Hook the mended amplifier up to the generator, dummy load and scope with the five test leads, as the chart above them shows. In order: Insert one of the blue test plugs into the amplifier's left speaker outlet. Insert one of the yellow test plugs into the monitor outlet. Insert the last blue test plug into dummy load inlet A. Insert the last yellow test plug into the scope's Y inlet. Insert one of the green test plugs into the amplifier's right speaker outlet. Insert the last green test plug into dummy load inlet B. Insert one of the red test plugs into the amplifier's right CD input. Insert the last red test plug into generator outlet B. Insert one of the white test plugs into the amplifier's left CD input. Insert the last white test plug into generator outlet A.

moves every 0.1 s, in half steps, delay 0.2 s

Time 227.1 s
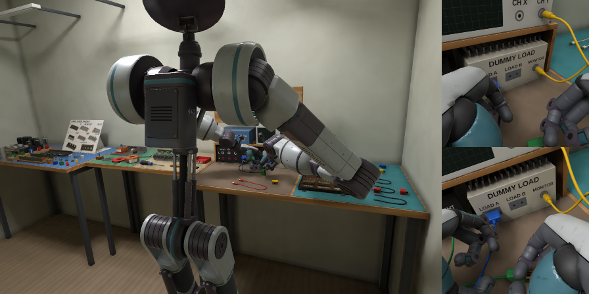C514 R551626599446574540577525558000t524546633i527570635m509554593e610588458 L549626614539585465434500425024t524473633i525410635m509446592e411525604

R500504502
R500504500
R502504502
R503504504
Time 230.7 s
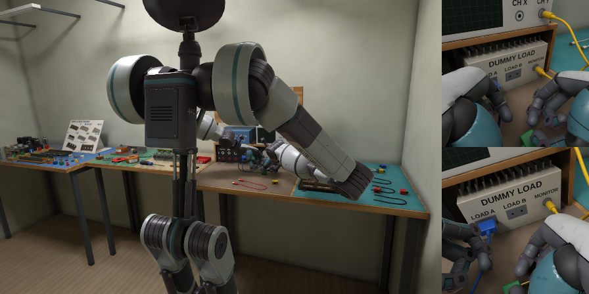C514 R559633609452576544579516559004t524541633i526576636m509554593e606591461 L549626614539585465434500425024t524473633i525410635m509446592e411525604

R502510502
R502510502
R502506502t498500501
hold
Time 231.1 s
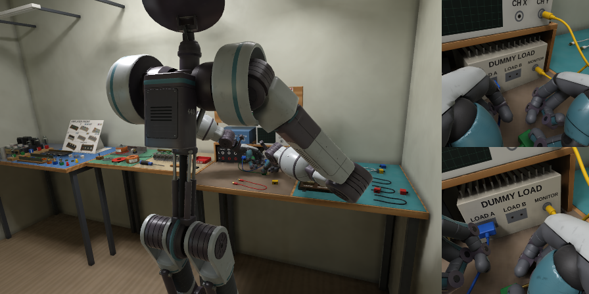C514 R560634610456576548580509559004t526541633i526576636m509554593e605592460 L549626614539585465434500425024t524473633i525410635m509446592e411525604

R500504502t497499501
hold
R500504500t496499502
hold
hold
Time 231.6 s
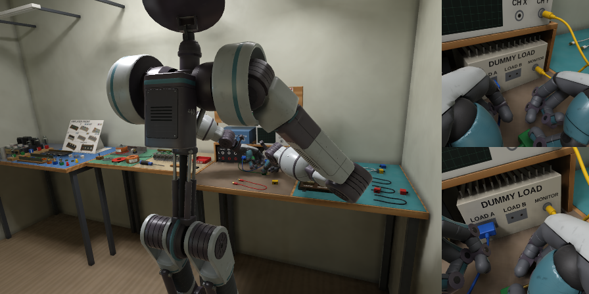C514 R561634610456576548580509559003t525542632i526576636m509554593e605592461 L549626614539585465434500425024t524473633i525410635m509446592e411525604

hold
R502506500498502504500t497498501 L502506500500494500500
R502506500493502507500 L502512500500484500500
R500508500491500511500t497497501 L500522500500472500500e469584476
R500508500490500513500 L500528502500464500500e474596469
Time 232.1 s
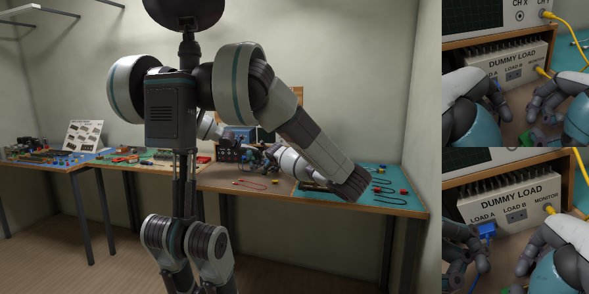C514 R561634610456576548580510559003t525542633i526576636m509554593e605592461 L549626614540585466435500424024t524473633i525410635m509446592e410527604

R500508500490500513500 L504530499502464500500e486590470
R500508498491500511500 L508530497502470500500
Rt496497502 L513524496502482500500
L517518494500492498500
